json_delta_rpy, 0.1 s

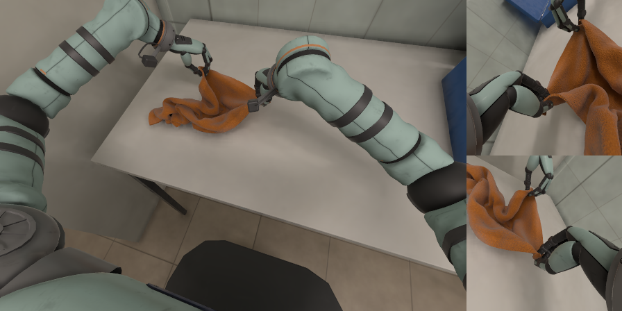R 528 87 106, 6 4 -100, 83 55 7, 3, tips 12 33 103, 18 49 105, 4 49 105. L 587 277 106, 6 -7 -100, -62 78 -9, 0, tips 13 -37 102, 18 -48 105, 4 -49 104. Base. Head 18 50. Camera 175 26 491, 43 20 -88, 30 -95 -7

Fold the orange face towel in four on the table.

{"right": {"position": {"x": 0.4, "y": -2.2, "z": 4.4}, "rotation": {"roll": 0.2, "pitch": -0.3, "yaw": 0.1}, "grip": 0.00}, "left": {"position": {"x": -1.3, "y": -1.7, "z": 4.4}, "rotation": {"roll": -0.2, "pitch": -0.1, "yaw": 0.5}}}
